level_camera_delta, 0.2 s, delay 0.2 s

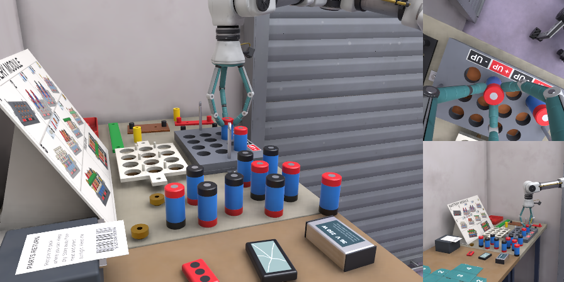R 40 245 909, 0 100 0, 21 0 -98, 26, tips 0 -18 198, 16 10 199, -18 10 199. Base. Camera 320, 0 31 95, 100 1 0

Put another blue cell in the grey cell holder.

R499493500500500500505t500497500i503502500m498501500 B500500500
